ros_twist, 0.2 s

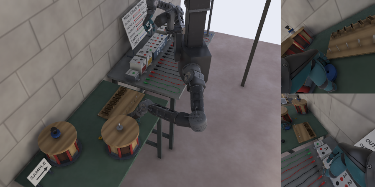R 252 -320 337, -38 28 -88, 92 6 -38, 13, tips 15 27 125, 15 66 126, 6 43 74, -10 40 66. L 474 340 17, 0 0 -100, -100 5 0, 70, tips 15 -4 125, 24 -90 125, 6 -90 125, -10 -41 66. Base. Camera 432 1457 1434, -2 -70 -71, -99 9 -6

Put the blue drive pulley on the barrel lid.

right_twist: {linear: {x: 0.000, y: 0.000, z: 0.000}, angular: {x: 0.00, y: 0.00, z: 0.00}}
right_gripper: {position: 0.013}
right_thumb: {thumb_x: 0.000, thumb_y: 0.000, thumb_z: 0.000}
right_index: {index_x: 0.000, index_y: 0.000, index_z: 0.000}
right_middle: {middle_x: 0.000, middle_y: 0.000, middle_z: 0.000}
right_ring: {ring_x: 0.000, ring_y: 0.000, ring_z: 0.000}
left_twist: {linear: {x: 0.000, y: 0.000, z: 0.000}, angular: {x: 0.00, y: 0.00, z: 0.00}}
left_gripper: {position: 0.057}
left_thumb: {thumb_x: 0.005, thumb_y: -0.048, thumb_z: 0.005}
left_index: {index_x: -0.010, index_y: 0.026, index_z: 0.000}
left_middle: {middle_x: -0.010, middle_y: 0.016, middle_z: 0.005}
left_ring: {ring_x: 0.000, ring_y: 0.000, ring_z: 0.000}
cmd_vel: {linear: {x: 0.000, y: 0.000}, angular: {z: 0.00}}
